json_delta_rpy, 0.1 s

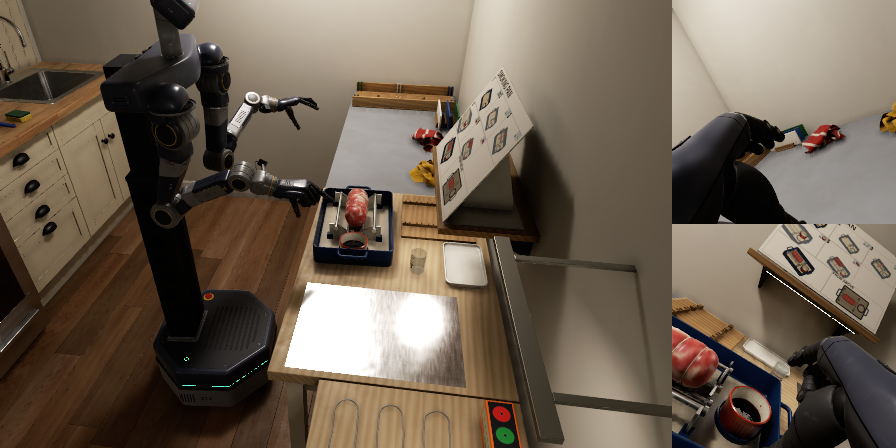R 461 -214 171, 53 7 -85, 85 -5 53, 71, tips 15 -12 123, 16 106 124, 6 44 74, -10 40 66, -21 39 60. L 384 471 176, 68 8 -73, -67 -34 -66, 96, tips 15 9 124, 21 -103 125, 4 -104 125, -12 -104 122, -27 -102 104. Base. Camera 558 -1430 961, -2 82 -57, 100 3 1

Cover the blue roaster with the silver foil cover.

{"right": {"position": {"x": 0.2, "y": -8.4, "z": -2.4}, "rotation": {"roll": -1.1, "pitch": 0.1, "yaw": -0.5}}}
